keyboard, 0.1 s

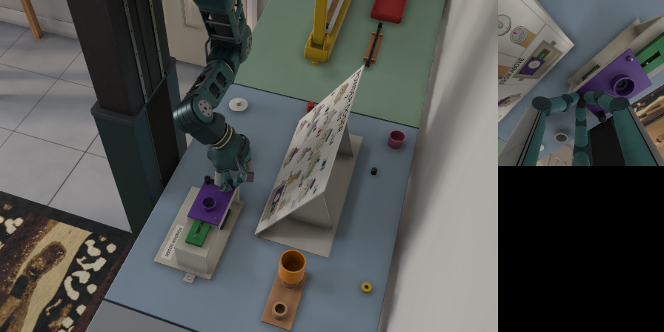R -44 1020 758, 0 100 0, -100 0 2, 10, tips 0 -12 152, 12 7 152, -11 6 152. Base. Camera 1159, 0 78 62, 100 0 0

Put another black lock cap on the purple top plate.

> f4 x10
